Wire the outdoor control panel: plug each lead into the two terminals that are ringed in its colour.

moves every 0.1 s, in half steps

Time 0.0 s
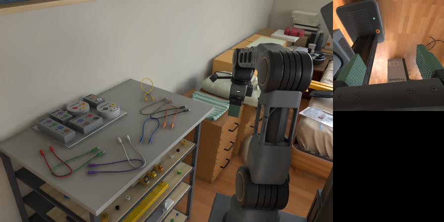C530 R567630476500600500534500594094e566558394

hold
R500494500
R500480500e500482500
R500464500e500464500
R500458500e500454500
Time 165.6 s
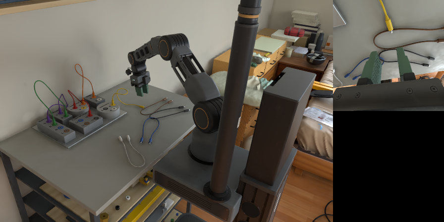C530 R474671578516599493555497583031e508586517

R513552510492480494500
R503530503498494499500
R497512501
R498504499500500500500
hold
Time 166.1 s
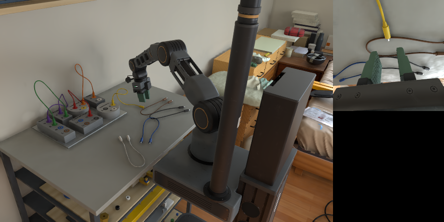C530 R476679579518598491547500588031e507592520

hold
R496520505500500500492
R492540508
R490550509
R490544509
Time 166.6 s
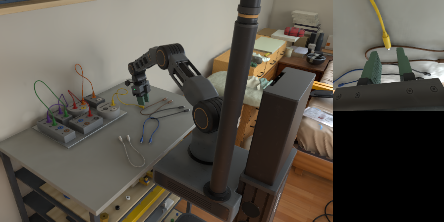C530 R474685580519598490547500588027e505597522

R491536505
R494528504
R497516503
hold
hold
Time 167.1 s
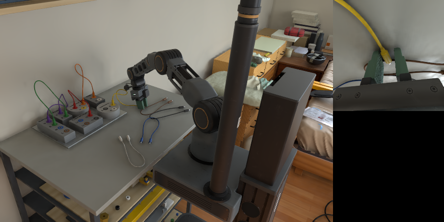C530 R473692581519598490547500588023e504602523

hold
hold
hold
R500500500500500500477
hold
hold
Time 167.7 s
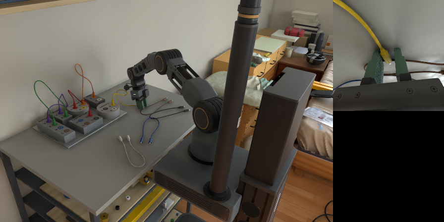C530 R473692581519598491547500588023e504602523

hold
hold
hold
hold
hold
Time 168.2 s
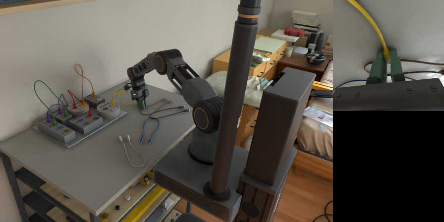C530 R473692581519598491547500588011e504602523

hold
R500488500
R500476500500498500500
R501468507500484500500
R501470513500468500500
R501478518500452500500
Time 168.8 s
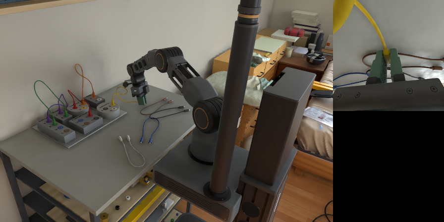C530 R473686583519598493537500593011e505599522

R501488520500442500500
R500496522501438498500
R498500521501436498500
R499504519500436500500
R501508520500436500500
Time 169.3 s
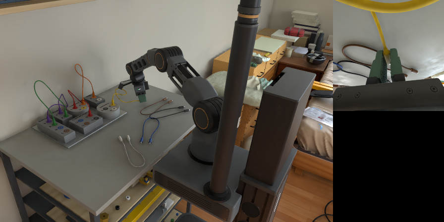C530 R473685588521598504482500598011e504599522

R501514518500444500500
R498520514500454500500
R499526508500472500500
R500526504
R502518501
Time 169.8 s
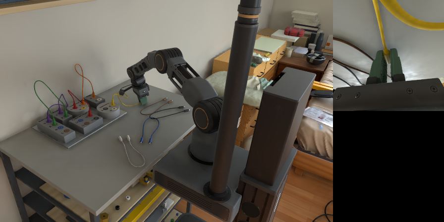C530 R473690591518598511450500587011e504601523

R500506500
hold
hold
R500500500500500500512
hold
hold
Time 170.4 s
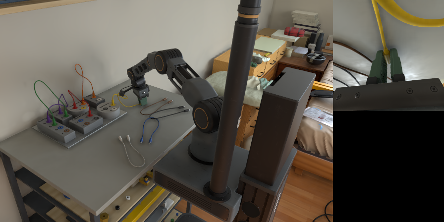C530 R473691591518598511450500587012e504602523

hold
hold
hold
hold
R500496500504500495500
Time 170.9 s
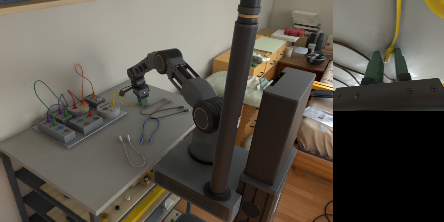C530 R473691591519598511450500587023e504602523

R500494500507500488500
R498494499514500476500
R498494499519500465500
R496492498525500456500
R496492498527502451500
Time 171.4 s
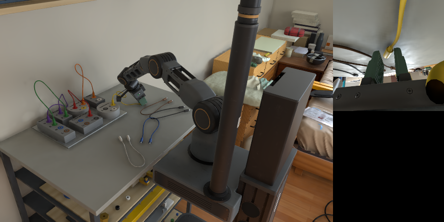C530 R472689591545585526450500587023e498605520

R496494498526502452500
R496498498523500460500
R497500497517500470500
R499502497509500482500
R500502500506500492500
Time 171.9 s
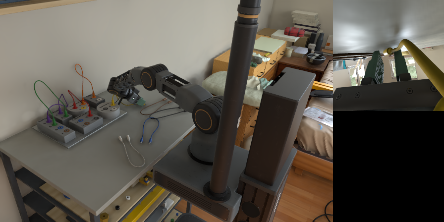C530 R472689590566565538451500587023e491617517

hold
hold
hold
hold
hold
R498500504
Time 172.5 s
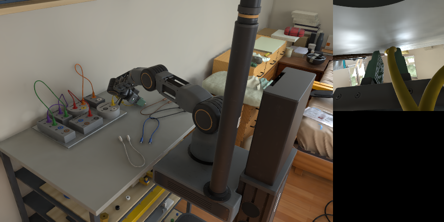C530 R472689590567564538451499587023e491618517

R496500505500500500477
R498500504
R499500502
hold
hold
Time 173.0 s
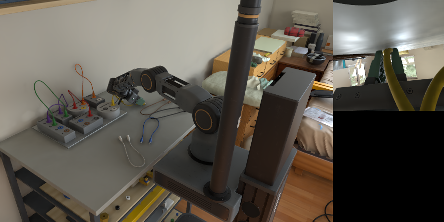C530 R471689591567564538451499587012e491619517

hold
hold
hold
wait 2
R500486500
R499470497
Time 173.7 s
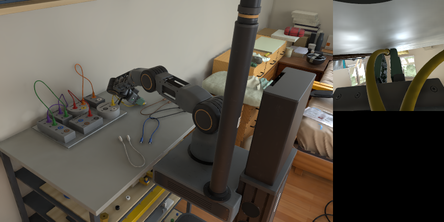C530 R471688591567564538451499587011e491619517

R492442488501504509500
R483422473499508519500
R466416447495514533500
R450426421493518543500
R436440404492522551500
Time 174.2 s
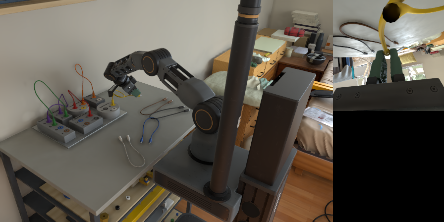C530 R465670581554578531459492591011e493596511

R425454398492524557500
R409460406491528563500
R394460422490528565500
R380460446490528567500
R367460467490528567500
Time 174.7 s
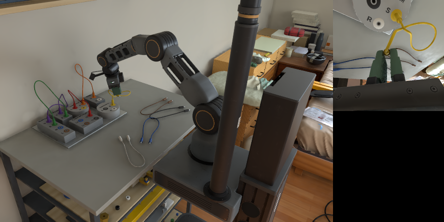C530 R440658558510598516490485598011e496579500

R362462488492526566500
R361474501493524564500
R367504508493524560500
R381540509493522553500
R419572508495516543500
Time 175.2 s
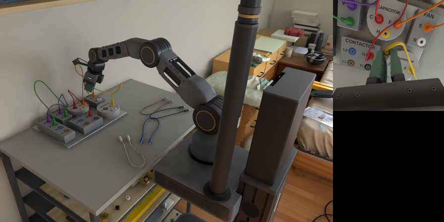C530 R406656557461591512518495598011e490587502

R456584506498512532500
R485570505499508517500
R497548503
R500522500499500502500
R500508500
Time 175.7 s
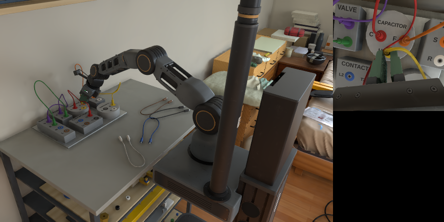C530 R400671558449585514525499597011e488594504

hold
hold
hold
hold
R500502500
R500512500
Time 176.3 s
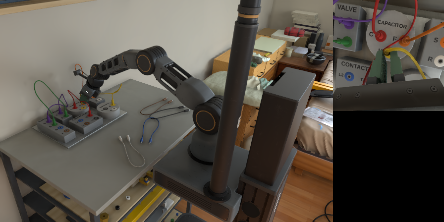C530 R400671558449585513524500597011e488594504

R500522500
R498522499
R498516499
R500512500
R502510501
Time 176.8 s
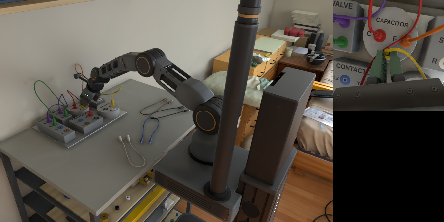C530 R400675558449585513524500597011e487597505

R506510500
R510512498
R510512498
hold
hold
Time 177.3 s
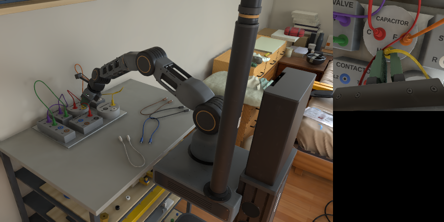C530 R401675557447584514524500597011e487595504

hold
hold
hold
R502504501
R502496501
R504494500
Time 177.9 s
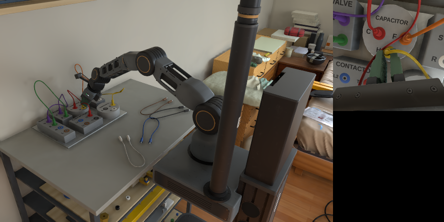C530 R401675557449585513524500597011e487595504

R505496498
R504502500
R502504501
R502506501
R500508500
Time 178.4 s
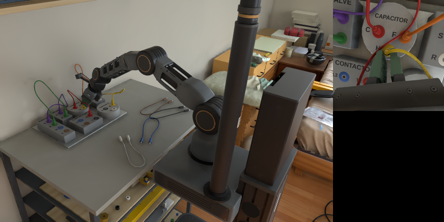C530 R402676557449585513525500597011e488595504

hold
hold
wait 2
R497504501
R496506500
hold
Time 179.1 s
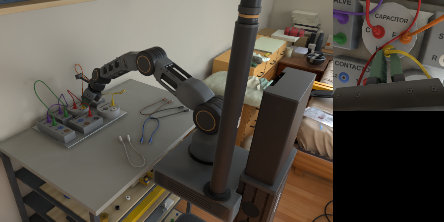C530 R402676557449585513524500597010e487595504

R497506501
hold
hold
hold
R500512500
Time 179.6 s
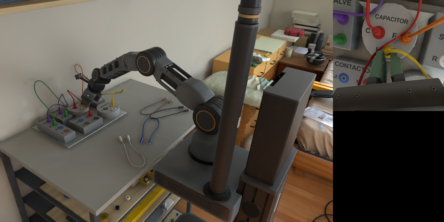C530 R402676557449585513524500597011e487596505

R500518500
R501522498
R501526498
R503528497
R503528497
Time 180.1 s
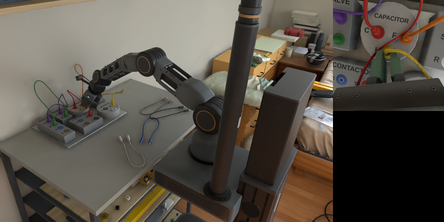C530 R402678557447584514525499597011e487596505

R503528497
R503532497
R503534497
R503536497
hold
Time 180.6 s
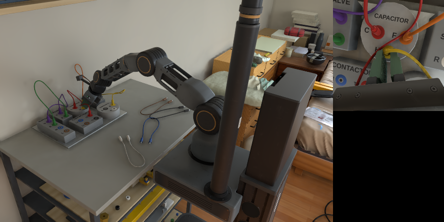C530 R402678557446583515525499597011e487596505

hold
R501518498497500497500
R498502499498500499500
R497498501500500500500
R497494501
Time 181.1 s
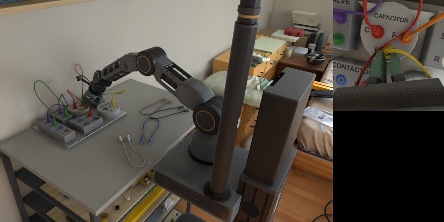C530 R402678557446583514525499597011e488595505

hold
hold
R500500500500500500500
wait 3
R500500500500500500510
R500500500500500500509
hold
hold
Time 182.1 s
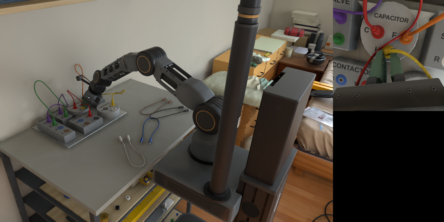C530 R402678557446583514525499597012e487595505

hold
hold
R503494499
R503480499499500502500
R510460496
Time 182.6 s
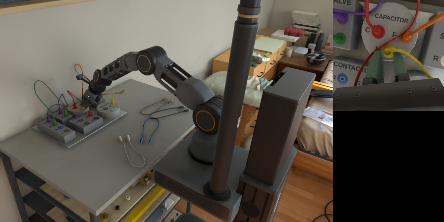C530 R402676557446583514525500597020e488594504

R522438489
R539424479506494496511
R560426460514482486500
R573444444524470478500
R573470439533462468500
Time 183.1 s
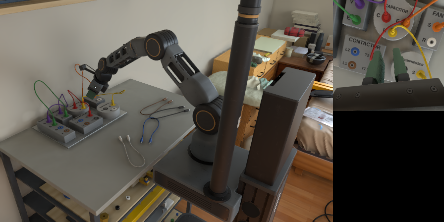C530 R414659549451585516513489598023e497575496

R568492441537456463500
R560506445538452460500
R556510449538454461500
R551512454539454462500
R549514455539452462500
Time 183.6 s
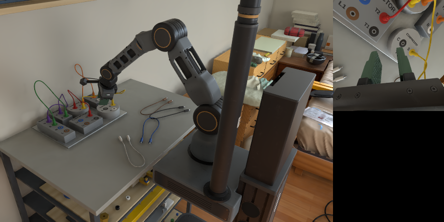C530 R430659536470590531465459584031e504564485

R546516456539454462500
R543518459539454462500
R542518461539454462500
R543518459539454462500
R543516459539454462500
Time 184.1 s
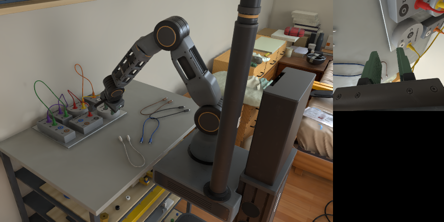C530 R442664525482583553422455543031e505560476

R543518459539454462500
R544520457539454462500
R545520454539452462500
R549524449539454464500
R550530447536456465500
